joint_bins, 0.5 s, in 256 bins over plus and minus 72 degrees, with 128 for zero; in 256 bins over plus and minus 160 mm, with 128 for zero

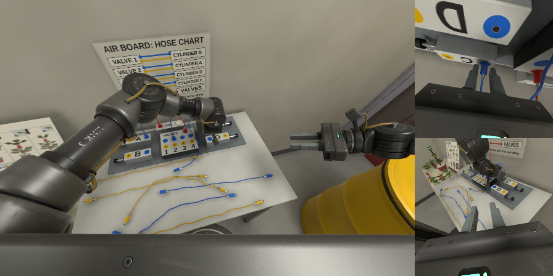R joints 84 89 -97 130 -23 22 68, 407 -287 260, 31 84 -44, 94 -34 0, 28. L joints 86 -10 -121 70 -63 -38 4, 661 10 71, 69 13 -71, -19 98 0, 25. Torso joints 781. Base. Head 0 53. Camera 124 0 649, 61 0 -80, 0 -100 0

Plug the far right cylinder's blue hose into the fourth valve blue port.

128 127 128 129 129 126 129 64 140 131 136 165 106 120 152 57 127 128 128 128 128 128
